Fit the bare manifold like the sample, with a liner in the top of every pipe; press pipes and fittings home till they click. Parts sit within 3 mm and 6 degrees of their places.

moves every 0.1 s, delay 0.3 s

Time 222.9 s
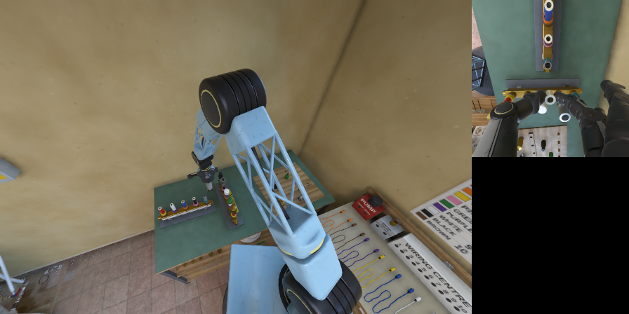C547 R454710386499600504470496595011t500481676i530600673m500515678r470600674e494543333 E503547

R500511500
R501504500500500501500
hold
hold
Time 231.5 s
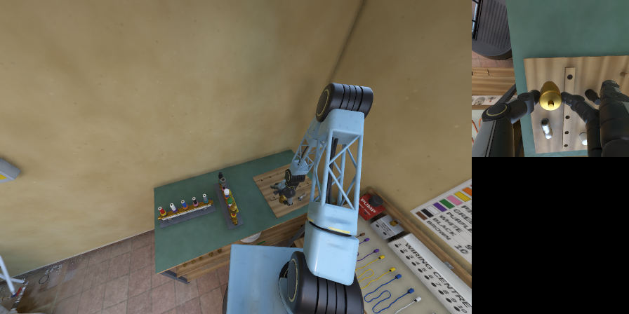C547 R577741382499600505468495595034t500470675i530603673m500527677r470609670e577560360 E503547

R459460495
R455465495
R452471494499500501500r500495503
R449474495r500493504
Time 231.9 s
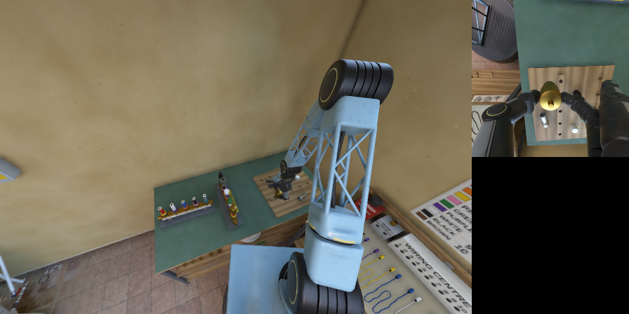C547 R564721381499600505468495595034t500470675i530602674m500527677r470607671e568541347 E503547

R447478494e469485482
R445481493e468488483
R445484493r500497501e468490485
R445486494
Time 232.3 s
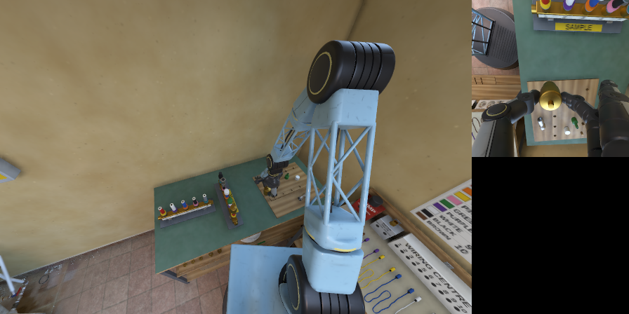C547 R543708378499600504469495595034t500470675i530601674m500527677r470602673e554531338 E503547

R445489494r500497501
R444490494r500496501
R444492493
R444493493
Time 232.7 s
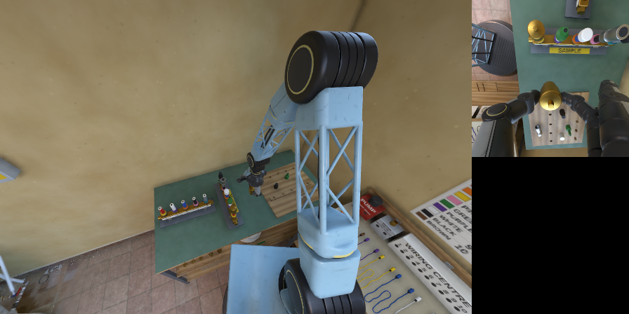C547 R519702376499600504469496595034t500470675i530601674m500527677r470598675e539526331 E503547

R443495493
R443496493
R443497494
R444498494500500501500
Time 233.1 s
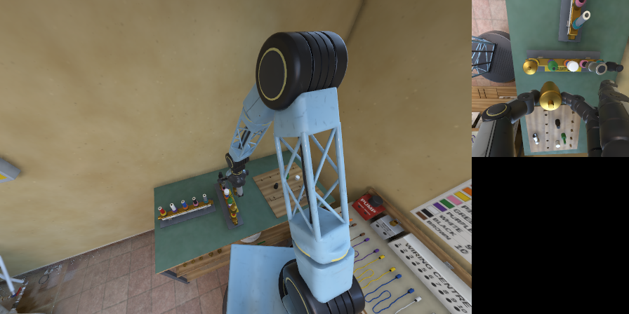C547 R495699373499600504469496595034t500470675i530601674m500527677r470594676e524525326 E503547

R444498493
R444498493
R443498493
R443498493
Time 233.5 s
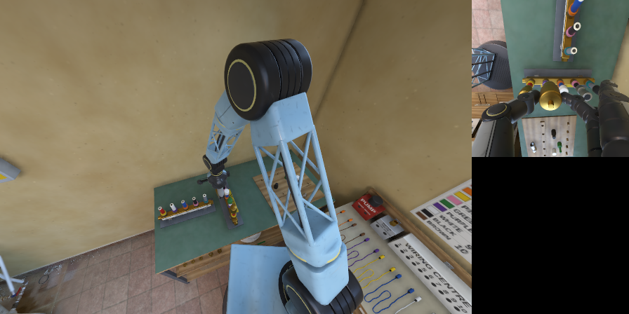C547 R471698370499600504469496595034t500470675i530601674m500527677r470594676e511527323 E503547

R444498493
R444498493
R444499493
R444500493
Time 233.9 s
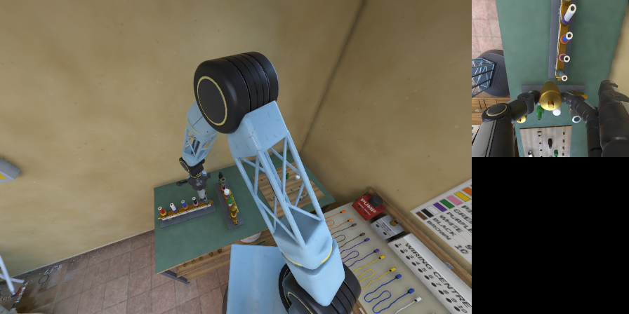C547 R446697368499600504469496595034t500470675i530601674m500527677r470595676e498532320 E503547

R444501494
R444502494
R444505493
R444508493
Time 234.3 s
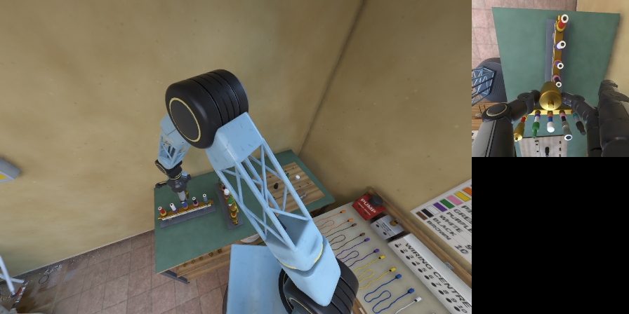C547 R422697365499600504469496595034t500470675i530601674m500527677r470595676e485538317 E503547

R445513494
R448518494
R456525495
R466529496
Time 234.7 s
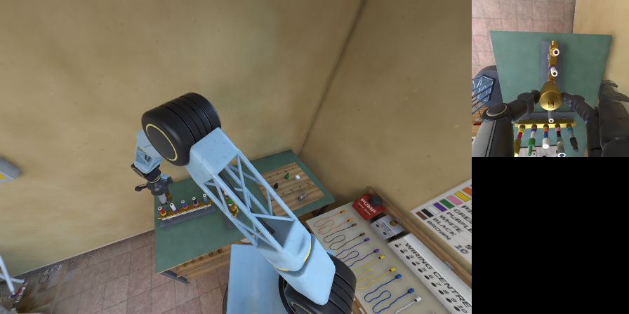C547 R398700362499600504469496595034t500470675i530601674m500527677r470595676e472548316 E503547

R481527498
R492521499
R499511500
hold
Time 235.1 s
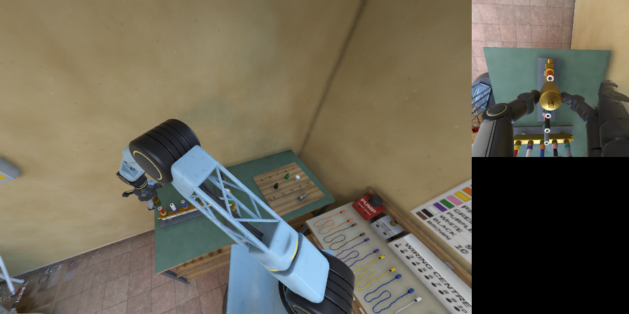C547 R381711360500600504469496595034t500470675i530601674m500527677r470595676e459563316 E503547

hold
hold
hold
R501505501
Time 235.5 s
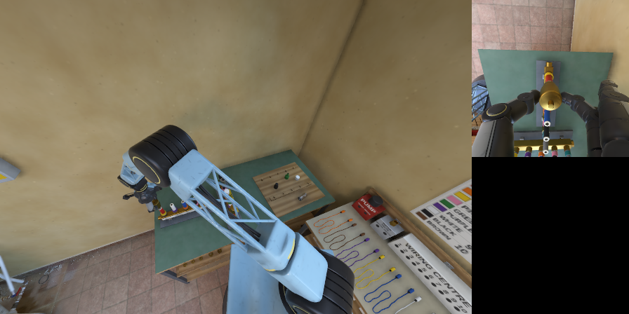C547 R379716360499600504469495595034t500470675i530601674m500527677r470595676e456568316 E503547

R502510501
R502511501
R500509501
R500509500
R501510500
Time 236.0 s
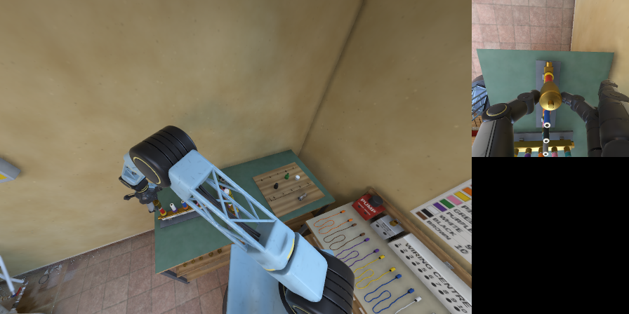C547 R380718360499600504469495595034t500470675i530601674m500527677r470595676e455569317 E503547

R501511500
R500511500
R500511500
R500510500
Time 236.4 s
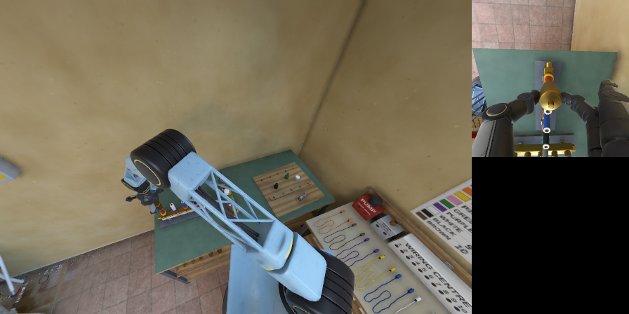C547 R380722361499600504469495595034t500470675i530601674m500527677r470595676e454572318 E503547

R501510500
R501512500
R501512500
R501512500
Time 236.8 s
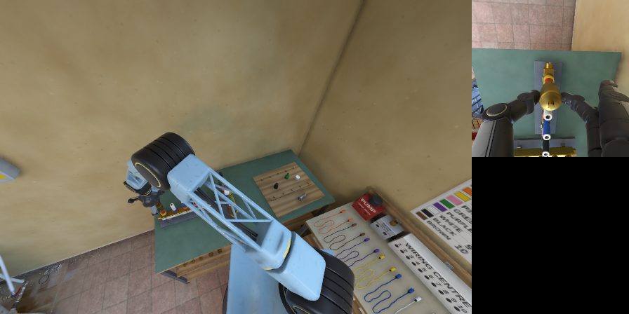C547 R379727361498600504469495595034t500470675i530601674m500527677r470595676e453575318 E503547

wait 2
R501510500500500499500t500516495i500503498m500475491
R501509500t500500501i500501500m500499500
R501508500t500499500m500500501
R501506500
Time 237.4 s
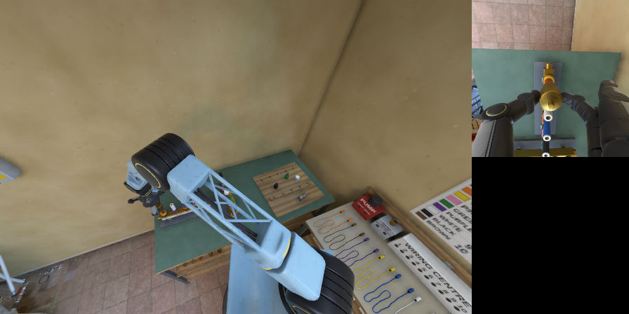C547 R379727361498600505469495595034t500471675i530601674m500528677r470595676e452576319 E503547

Rt500500499m500499500
Rt500500499i500501499m500500499r500502499
Rt500496500i500505497m500505499r500507497
Rt500493500i500514491m500507499r500518490
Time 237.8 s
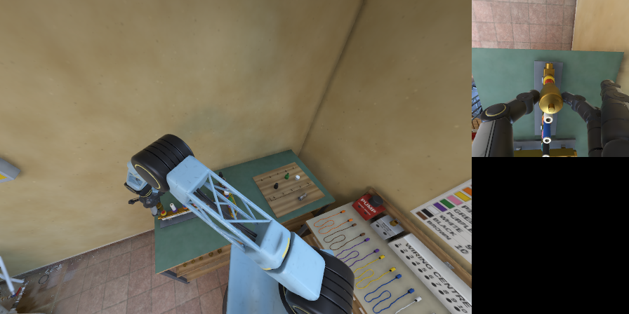C547 R380729360499600505468495595039t500468675i530601674m500530678r470595676e452576318 E503547

Rt500492501i500517488m500507500r500520489
Rt500496501i500514490m500503501r500519488
R500498500i500509493r500512491
R500495500i500507494r500508493
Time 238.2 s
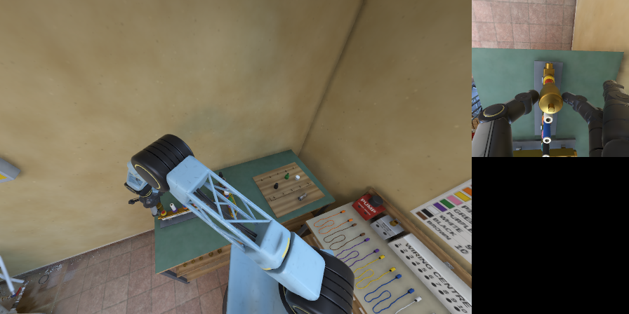C547 R380729360499600505469495595045t500465675i530607671m500534677r470602673e452576318 E503547

R501483500
R504469501r500504497
R510454504
R518445506i500501499
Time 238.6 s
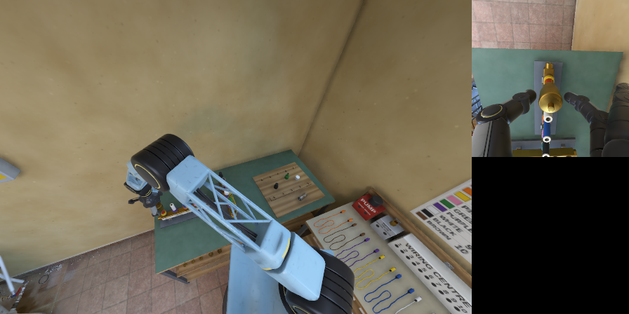C547 R380728360499600505469495595053t500461676i530621660m500537678r470621660e452576318 E503547

R530445510
R540451515
R549461519
R555471521i500502498e541467510
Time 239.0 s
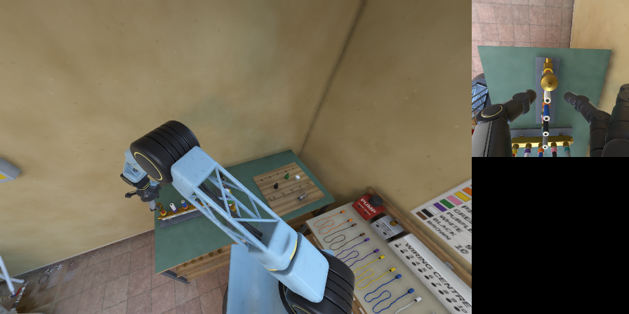C547 R384710362498600505469495595052t500461676i530624658m500537678r470625657e460562316 E503547

R560480522e540473512
R562487524
R562493524
R562496524
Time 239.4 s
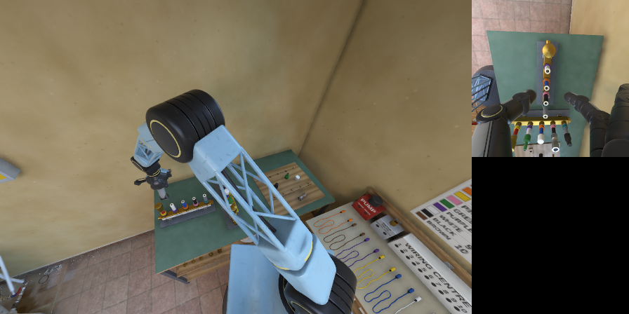C547 R403693369498600505468494595052t500461676i530623658m500537678r470625657e476545318 E503547

R563500524
R563503524
R563506523
R562508523
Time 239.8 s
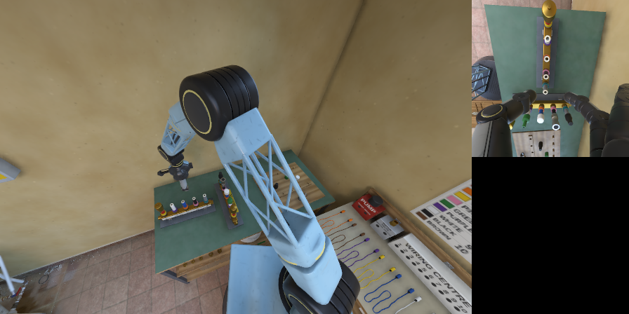C547 R430689379498600505468495595052t500461676i530623659m500537678r470625657e492536322 E503547

R562510524
R562510524
R561512523
R561513523
